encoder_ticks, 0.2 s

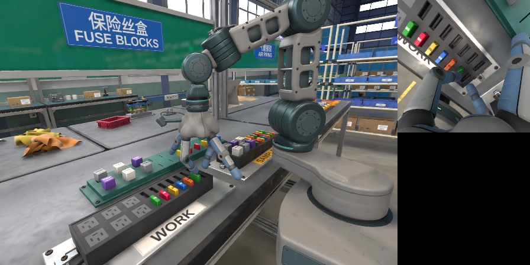R joints 29 -78 -4 126 0 58 142, 389 134 81, 0 1 -100, -5 -100 -1, 22, tips 0 -19 156, 122 0 140, 0 21 158, -122 0 140. Torso joints 584. Base. Camera 69 504 326, 62 -73 -29, -77 -64 -4
2374,1164,1998,3478,2044,2711,3667,22,0,-19,156,122,0,140,0,21,158,-122,0,140,584,0,0,2048

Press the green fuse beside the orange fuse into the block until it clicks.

2373,1165,2016,3494,2046,2681,3666,24,0,-22,157,124,0,138,0,21,157,-124,0,138,584,0,0,2048
